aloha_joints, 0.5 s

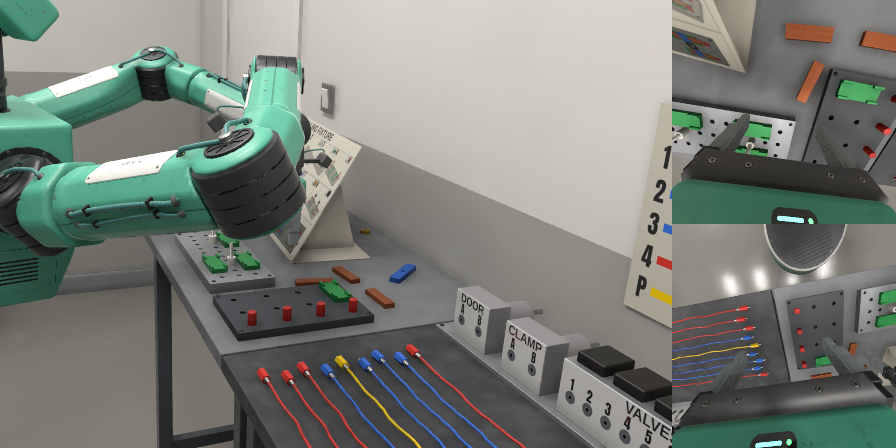R joints 132 68 -106 126 -64 100 -111, 412 -321 234, 0 0 -100, 20 98 0, 110. L joints 110 3 -109 81 113 -77 60, 582 -90 108, 0 0 -100, -20 -98 0, 98. Torso joints 601. Base. Camera -164 -1265 549, 57 77 -29, 81 -58 6
[1.924, 0.049, -1.895, 1.411, 1.977, -1.345, 1.053, 0.89, 2.303, 1.192, -1.841, 2.191, -1.123, 1.754, -1.938, 1.00, 0.601, 0.000, 0.000, 0.000]

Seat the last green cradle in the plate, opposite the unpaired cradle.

[1.856, -0.265, -1.872, 1.014, 2.004, -1.406, 0.998, 0.89, 2.302, 1.191, -1.842, 2.192, -1.124, 1.751, -1.937, 1.00, 0.602, 0.000, 0.000, -0.001]
